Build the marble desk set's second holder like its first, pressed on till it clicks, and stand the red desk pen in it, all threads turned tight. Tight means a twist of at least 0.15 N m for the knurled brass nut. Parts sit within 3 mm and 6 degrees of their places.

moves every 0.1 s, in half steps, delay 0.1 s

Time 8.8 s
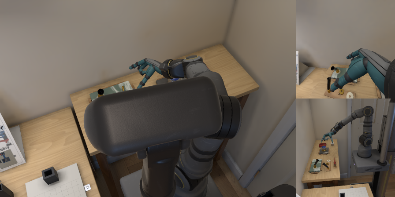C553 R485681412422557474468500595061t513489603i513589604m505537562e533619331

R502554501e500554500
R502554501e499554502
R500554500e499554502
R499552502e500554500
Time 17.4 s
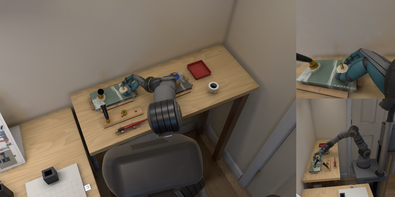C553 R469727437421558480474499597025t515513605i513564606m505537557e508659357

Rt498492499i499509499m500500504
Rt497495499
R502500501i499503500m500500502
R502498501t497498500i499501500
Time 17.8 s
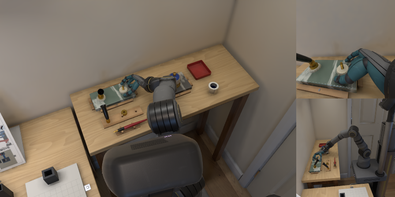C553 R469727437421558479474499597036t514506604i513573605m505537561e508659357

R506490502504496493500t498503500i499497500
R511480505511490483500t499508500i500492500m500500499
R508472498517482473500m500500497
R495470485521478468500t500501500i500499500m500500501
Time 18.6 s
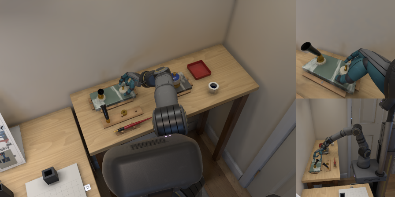C553 R468722432442579479458493590031t512510604i512569605m505537562e512655350

R485486443521476464500
R490492441522476466500
R497498441522476466500
R502504442520476465500
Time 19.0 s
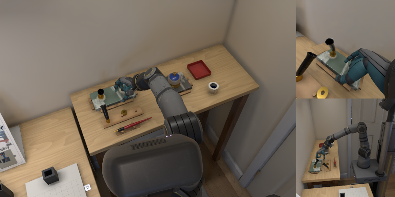C553 R466721422463591483444492583031t512509604i513570605m505537562e519652341

R508508443521476464500
R513512447521474464500
R517514451523474465500
R518514461523474465500
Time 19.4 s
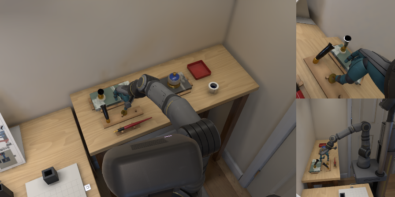C553 R468722413484598491432495573031t512509604i513570605m505537562e528651335

R513510473518480471500
R507506485510488480500
hold
hold
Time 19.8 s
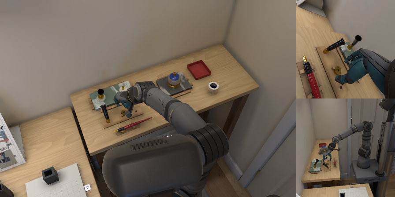C553 R471724409500600500424499565031t512509604i513570605m505537562e533651332

hold
R501500503
R501502503t500504500i500497500
R501514503t500506500i500495500
R501526503i500495500
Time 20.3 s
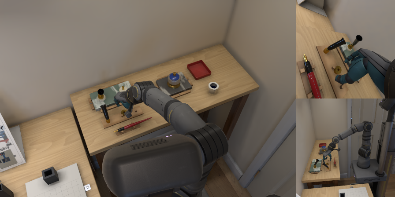C553 R471724409501600500424500565031t512510604i513569605m505537562e532651332

R501530503t500501500i500498500
R501528503t501505500i501495500m500500498
R502520501t500500501i500499500m499500500
R500514500t500504500i500495500m500500499
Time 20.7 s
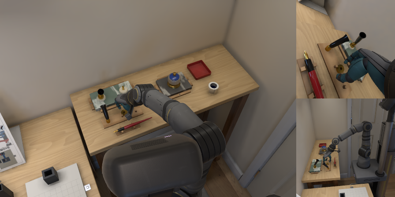C553 R471729409501600500424500565024t513514604i513565605m505537562e531651333

Rt500499500i499500500m500500501
hold
Ri500502500
Ri500501500
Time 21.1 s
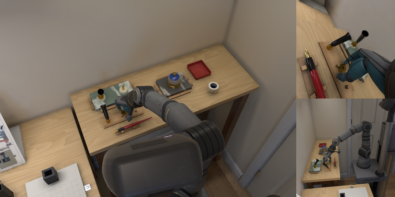C553 R471730409501600500424500565021t513516604i512563605m505537562e530651333

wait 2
Rt500504500i500495500
hold
Rt500504500
Rt500504500i500495500
Rt500504500i500495500
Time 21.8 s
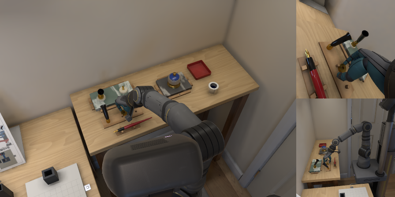C553 R471730409501600500424500565017t513518604i513559605m505537562e530651333

R501502503t500504500
Rt500504500i500495500
Rt500505500i500495500
Rt500501500i500499500
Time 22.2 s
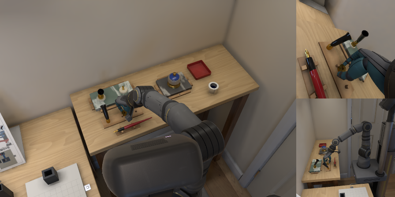C553 R471730409501600500424500565012t513521605i513555606m505537562e530651333

Rt500505499i501496499m500500499
Rt500508498i501494498m500500497
hold
R499498502t500509498i501493498m500500497
R499492502m500500497
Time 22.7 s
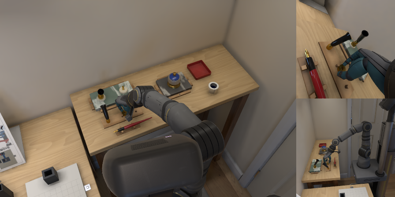C553 R471730409501600500424500565011t513521605i513553605m505537560e530651333

R499482502500492500500
R502472501500478500500m500500497
R500468507500462500500
R499468521500454500500
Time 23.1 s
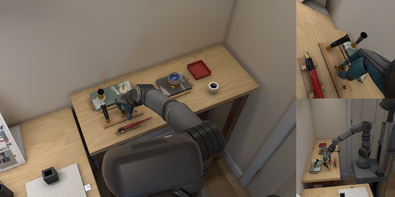C553 R471728409501600500421500561011t512522604i513553605m505537557e531651333

R496468536499452502500t501508498m500501498
R496468547499450502500
R495468556500450500500
R494472561502448501500
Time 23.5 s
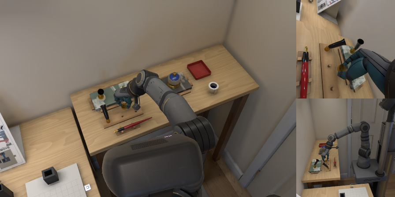C553 R471723413501600500408501538011t512522604i513553605m505538554e524651338

R495476563502450501500
R494482565500450500500e413544580
R494490565500450500500e425554587
R494496565500450500500
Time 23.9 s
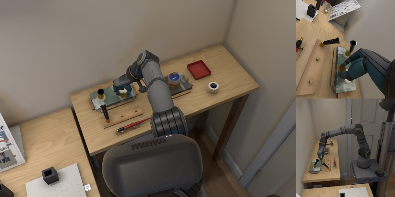C553 R470718424501600500400501510011t513522604i513553605m505538554e509656349

R494502561499450502500
R496506550499450502500
R498508537499446502500
R501506520500436500500
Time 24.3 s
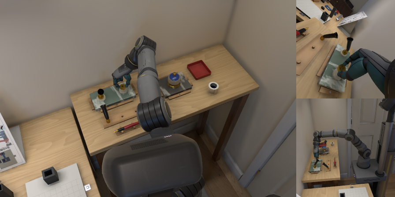C553 R468718434500600500402500480011t513522604i513553605m505538554e501666365

R502502508500428500500
R501500503500422500500
R502500501500434500500
R503502499500458500500
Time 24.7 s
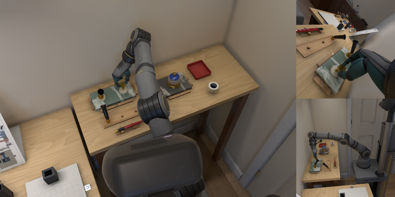C553 R468718437501600500417501444011t513522604i513553605m505538554e501677377

R503500499
hold
hold
hold
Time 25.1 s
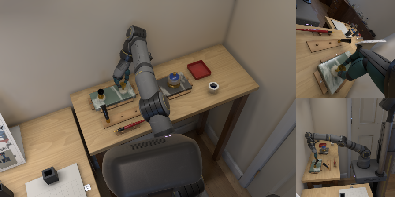C553 R469718437501600500429501430011t513522604i513553605m505538554e502683382

R498500499t502507499
R498502499
R497506501
R500508500
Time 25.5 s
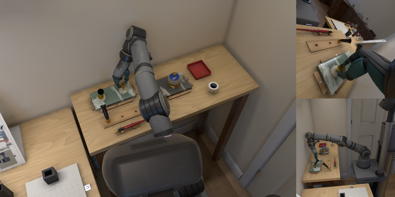C553 R468719436501600500429501430011t514522605i513553605m505538554e501683382

R500514500
R500516500
R502518501
R502516501
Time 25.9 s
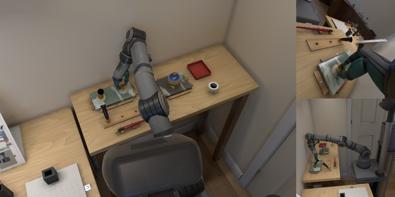C553 R468721436500600500429501430011t514522605i513553605m505538554e501683381

R502514501
R500510500
hold
hold
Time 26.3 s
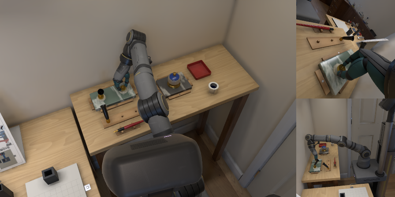C553 R468724437501600500429501430011t514522605i513553605m505538554e500683381

hold
R500500500500544500500e492458464
R501500503500588500500
R502500501502624501500
R502500501501634503500e502404390
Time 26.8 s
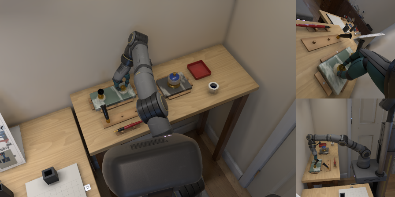C553 R468724437501600500416501445011t514522605i513553605m505538554e500677376

R503500499501638503500
R503500499499638502500
R503500499500638500500
R503500499500636500500e510460399
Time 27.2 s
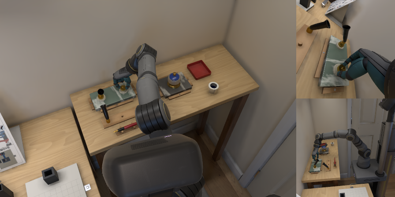C553 R468724437500600500402500521011t513522605i513553605m505538554e501662358

R503502499500636500500
R503502499502636501500e435510413
R500500500503636499500
R500496500504636498500
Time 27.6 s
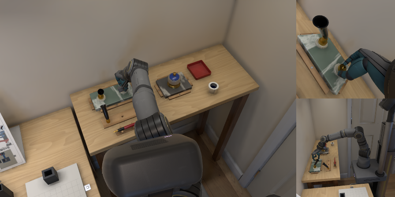C553 R469724437500600498446502584010t513523604i513555605m505538554e499658343

R497496501504638498500
R497496501504638498500
R496498500504638498500
R498500499502638497500
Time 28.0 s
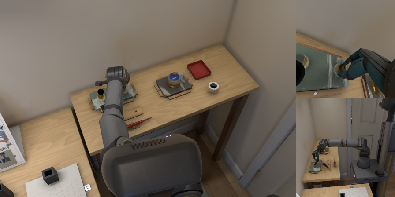C553 R469724437499600499523501597011t513523605i513554605m505538554e475674333

R498502499499638497500e460602596
R500502500499632497500
R501502498498594496500
R501502498498552496500
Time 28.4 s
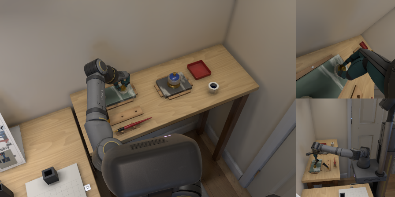C553 R468724437499600501585501553011t512523605i513555606m505538554e466692345

hold
hold
hold
hold
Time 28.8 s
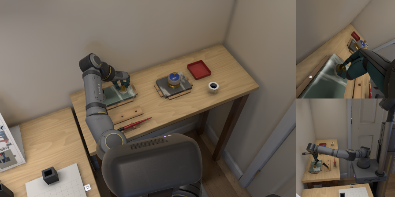C553 R469724437500600500595500532011t513523605i513555606m505538554e467694352

R500500500500490500500t500503499i500496499
R500500500500476500500t499500500i500499500
R500500500500438500500t500499500i500501500
R500500500500400500500t500498500i500501500
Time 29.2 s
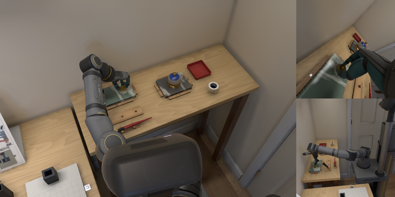C553 R468724437500600500592500540012t513523604i513556606m505538554e467694351

R500500500500372500500t500497500i500502500e515432395
R501500498501360498500t500497500i500502500
R503500499501356498500t500497500i501503499
R504502500501356498500m500500501
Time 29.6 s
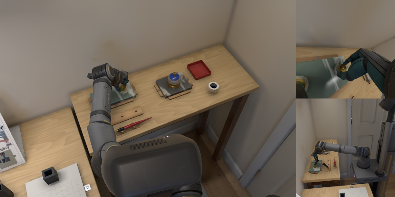C553 R468724437500600499543501590016t513520605i513559606m505538554e469684336

R504506500500356500500t500499500i500501500m500499504
R504504500500356500500m500499506e665386561
R502498501502356501500m500499506
R501490503503356502500i500499500
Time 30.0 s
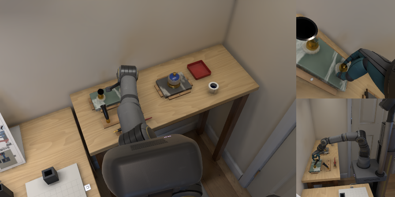C553 R469726436502600498462503593017t513519604i513561606m505537559e491661338

R499490502502356504500e542506591
R499490502501354506500e503532599
R499496502500354504500m500500501e486554610
R501498503500354504500
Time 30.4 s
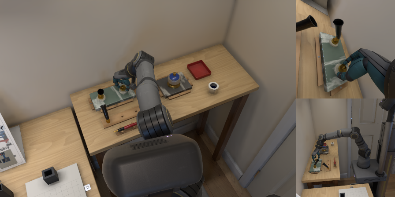C553 R468724436503600500406502534017t513519604i513560606m505536561e501659352

R503502502498354503500
R504502500496362502500
R507502500496402502500
R507502500496446502500
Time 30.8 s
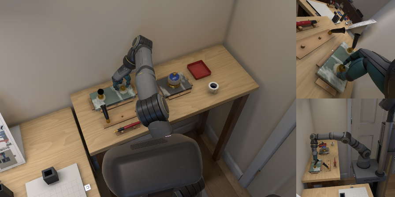C553 R468724437501600502411502455017t513519605i513560606m505536562e500672371

R506500499
Rm500500501
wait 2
R500500500498502499500t500505500i500494500
R500500500500506500500
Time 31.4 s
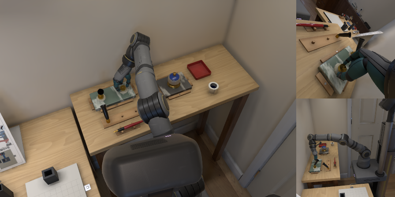C553 R468724437500600500418500442017t513519605i513560606m505536562e501678377

R500500500500512500500t500505500
R502498501500522500500t500502499i500497499
R502498501500558500500t500506499i501493498m500500498e493456452
R502498501500598500500t501510497i502489496m500500497
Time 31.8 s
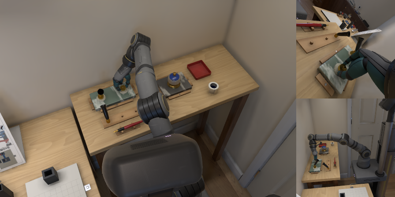C553 R468724437500600500415500447012t513522605i513556606m505536563e500676376

R500498500502628501500
R503498499502640501500t502511497i501490497m500500497
R503498499500644500500m500500497
R503498499500644500500e516448389
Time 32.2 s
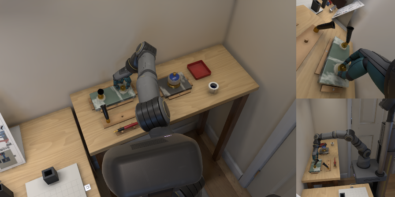C553 R468725437501600500400501508010t512522604i514553605m505536559e501664361

R503498499500644500500m500500497
R501500498502644501500e461494406
R500500500502644501500
R500498500504642500500t503509498m500500498
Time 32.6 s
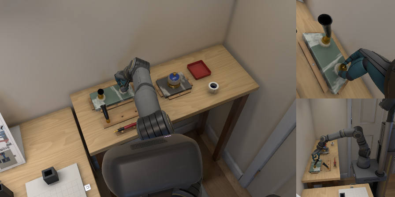C553 R469725437501600498440502580009t512524604i513555605m506536556e501657344

R497496501504642498500
R497494501504644498500
R496496500502644497500i501489497m500501498e375650513
R497498501502644497500
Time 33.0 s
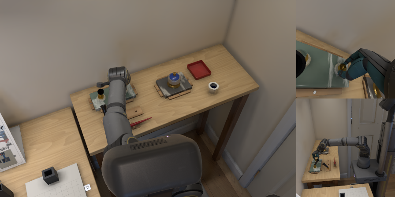C553 R469725437499600499518502598009t513524604i513555605m506536554e478672333

R497500501500644496500
R500500500500638496500
R501500498500600496500
hold
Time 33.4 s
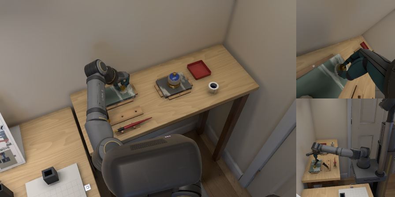C553 R468724437499600500584501554010t512524604i513555605m506537553e467691345

R501500498498520499500
hold
hold
hold
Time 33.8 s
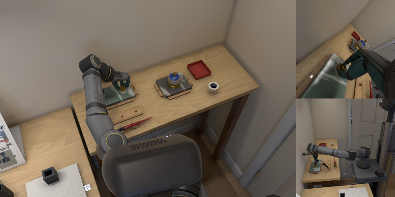C553 R468725437500600501595500532010t513524604i513555605m506537553e468694352

R500498500498490499500t501505499i501494499
R500498500500476500500t499500500i500499500
R500498500500438500500t500499500i500501500e489480436
R502498501500400500500t500498500i500501500
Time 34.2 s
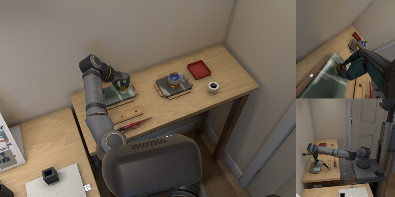C553 R468725437500600500593500537011t513523604i513556606m506537553e467693351

R503498499500372500500t500498500i500502500
R503498499501360498500t500497500
R504500498501356498500i500501499e582376443
R503502499501356498500m500499502
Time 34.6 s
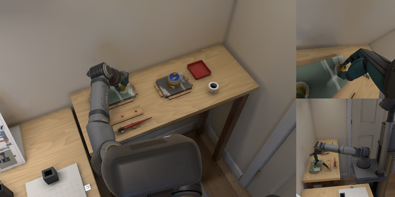C553 R468724437499600499552501585014t513521604i512558606m506537553e469683336

R504504500500356500500i500501500m500499505
R504504500500356500500
R503498499502356501500e645430578
R498494499503356502500
